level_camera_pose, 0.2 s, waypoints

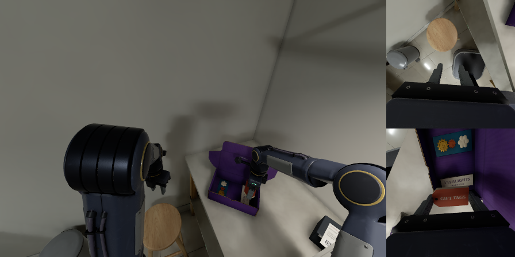R 274 631 408, 0 100 0, 44 0 90, 84. L -155 594 377, -1 100 0, 94 1 -33, 40. Base. Camera 761, 0 57 82, 100 0 0
R568658352500600500544500590084 L461648344499600500594501467040 B500500500

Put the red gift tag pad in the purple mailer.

R556662362500600500538500592071
